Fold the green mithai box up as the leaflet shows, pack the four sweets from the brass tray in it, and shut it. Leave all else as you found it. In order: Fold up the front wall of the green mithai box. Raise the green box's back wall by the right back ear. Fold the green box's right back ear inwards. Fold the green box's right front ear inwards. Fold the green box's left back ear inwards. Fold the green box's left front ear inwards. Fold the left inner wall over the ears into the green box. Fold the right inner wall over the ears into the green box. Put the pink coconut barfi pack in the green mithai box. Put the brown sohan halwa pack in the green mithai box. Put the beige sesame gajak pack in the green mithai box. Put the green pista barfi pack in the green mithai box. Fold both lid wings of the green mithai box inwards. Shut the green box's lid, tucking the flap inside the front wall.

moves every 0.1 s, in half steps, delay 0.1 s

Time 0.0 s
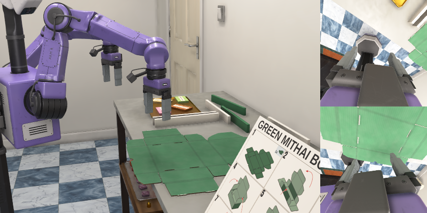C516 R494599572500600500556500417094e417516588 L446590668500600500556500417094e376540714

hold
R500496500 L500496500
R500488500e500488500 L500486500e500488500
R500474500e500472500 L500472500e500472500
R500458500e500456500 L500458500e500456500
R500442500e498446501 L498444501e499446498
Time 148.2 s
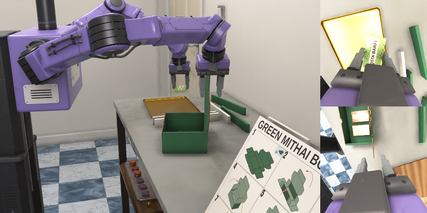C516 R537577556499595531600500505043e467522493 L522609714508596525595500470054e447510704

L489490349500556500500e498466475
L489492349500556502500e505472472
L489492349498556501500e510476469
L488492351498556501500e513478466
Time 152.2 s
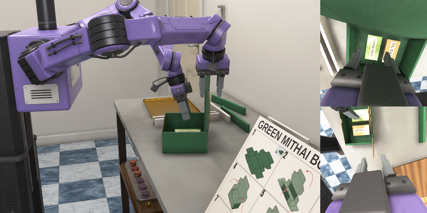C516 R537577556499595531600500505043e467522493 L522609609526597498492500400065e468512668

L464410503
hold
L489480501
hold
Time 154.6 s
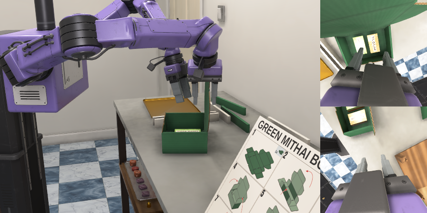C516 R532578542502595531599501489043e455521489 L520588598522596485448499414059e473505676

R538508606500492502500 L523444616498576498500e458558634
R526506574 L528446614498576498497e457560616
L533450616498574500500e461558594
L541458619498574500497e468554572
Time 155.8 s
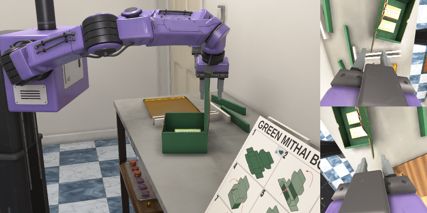C516 R537579556500595531600502492043e462522501 L543579642496595469400498506044e470526697

hold
hold
hold
hold
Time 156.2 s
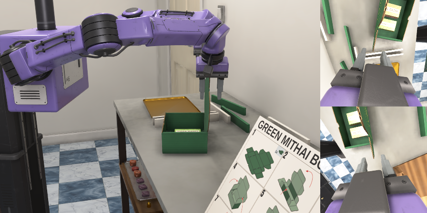C516 R537579556500595531600502492043e462522501 L543579642496595469400498507044e471526697

hold
L500500500
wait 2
Le502510502
Le504522504
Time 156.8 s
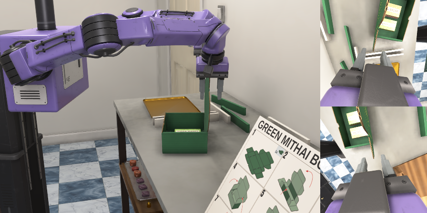C516 R537579556500595531600502492043e462522501 L543579642496595469400498507044e471526697

Le508540506
Le508544506
Le508550506
Le508550504
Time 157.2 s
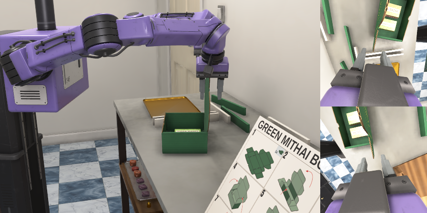C516 R537579556500595531600502492043e462522501 L543579642496595469400498507044e471532698

Le508554502
hold
Le506528498
hold
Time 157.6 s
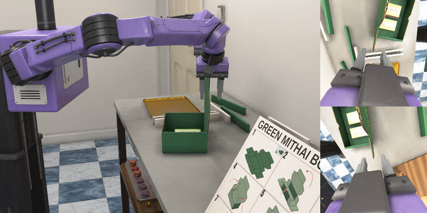C516 R537579556500595531600502492043e462522501 L543579642496595469400498507044e472538698

hold
hold
L500500500
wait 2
R498518506500500500496 L498518492500500500494
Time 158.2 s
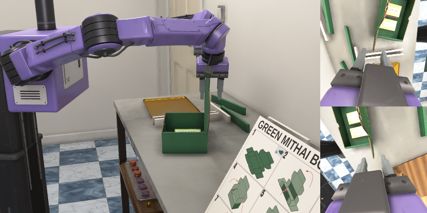C516 R537579556500595531600502492043e462522501 L543579642496595469400498507044e472540698

R497538510500500500490 L499538486500500502489
R497556516 L497556480
R499564518500500500495 L497564478500500502495
R499566520 L497566476
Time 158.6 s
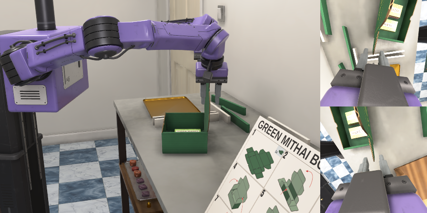C516 R537586558500595531600502492028e463524501 L543586639495595470400497507028e473542698

R499564518e512532505 L495562476e504528494
R499546514 L497546482
R498526508502500500472 L499526490500502500472
hold
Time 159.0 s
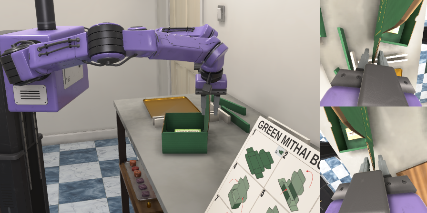C516 R537594560500595531600502492007e465528502 L543594636495595469400497507007e474545697

R498504500 L498504500500500500500
L500504500
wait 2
R500504502500506500500 L500504498500494500500
R490504503500534500500 L490504497500466500500
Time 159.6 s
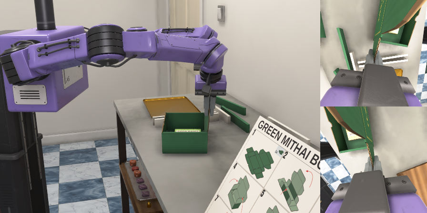C516 R536594560500595531600502492006e465529502 L542594636495595469400497508006e474545697

R477504509498566500500 L476504497502434500500
R467502514498590500500 L466504492502410500500e457488548
R463502520498604502500 L461502486502396500500e457492546
R464502526498608502500 L461502480502392500500
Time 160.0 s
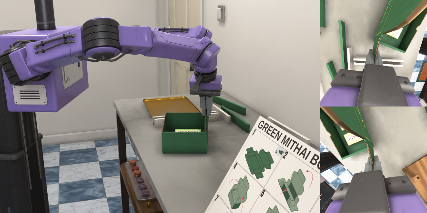C516 R533594561511595529592502461006e460520498 L539594636506595470403498475006e468544703

R470502530498610502500e479410551 L465502474502390500500
R474502535496610502500e484410579 L470502468502390500500
R478502537496610502500e486414603 L472502464502390500500
R482502539496610504500e487424625 L478504461502392500500
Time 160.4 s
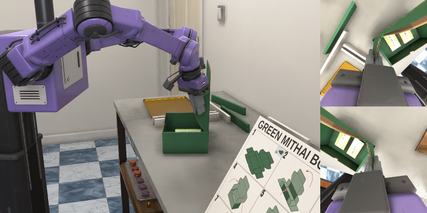C516 R528594565524595518554502416006e457506507 L533594633521596480434499425006e466541705

R488504541496610504500e488438640 L482504459502392500500
R496504542496610502500e490458646 L489504455502392500500
R500504540496604502500 L492504458504396500500
R502504528498578502500 L498504468502424500500
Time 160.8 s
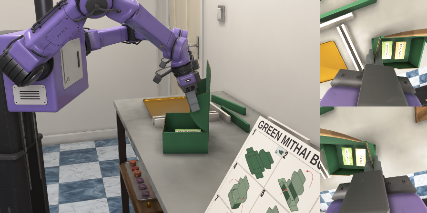C516 R526594572529596500498500400006e455498529 L531594627528596496487499401006e472536699

R503504514500540500500 L499504482502462500500
R500504492500486500500 L502504502500514500500
R499504474502442500500 L501504520500558500500
R502504462502410502500e511520380 L506504532498590502500e459536556
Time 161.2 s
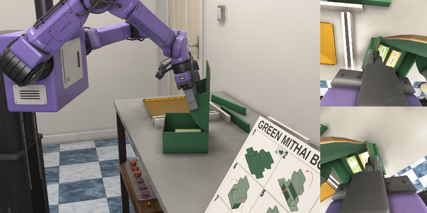C516 R526594574529596494481500402006e454497531 L530594625529596501504500400006e473535697

R504504456502396502500e514540359 L510504539498604502500e455540556
R510504457504392502500e516562357 L516504539498610502500e461536546
R514504459504394500500e513574371 L520504535498606500524e472528530
R514504469502422500500e509562410 L517504525498580500500
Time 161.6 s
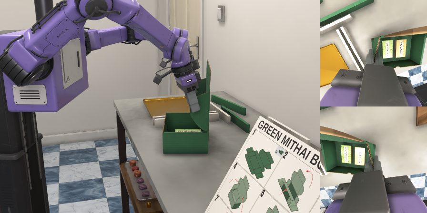C516 R527594568527596511534501406006e457504510 L532594630524596485452499412006e466540705

L511504515
R507504490500480500500
R502504496 L500494506
L491468512
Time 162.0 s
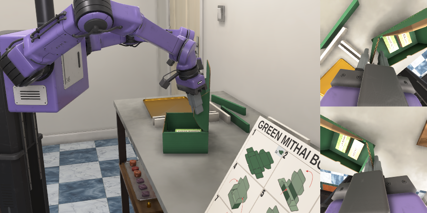C516 R528594565523596518558502418006e457509504 L533594633520596478430498428030e465542706

L483440521500502500500
L472434540496506498503
L467446556490514495504
L491476558476532493500
